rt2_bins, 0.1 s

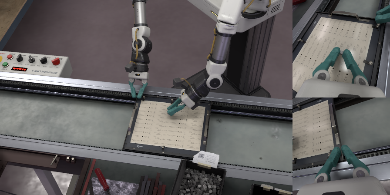R 604 160 74, 54 54 -64, 71 -71 0, 2. L 548 309 89, 77 -24 -59, -52 -77 -36, 7. Camera 1048 1033 1191, -32 -57 -76, -83 55 -7

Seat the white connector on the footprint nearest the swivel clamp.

0 128 128 128 128 128 128 255 129 125 129 151 129 108 237
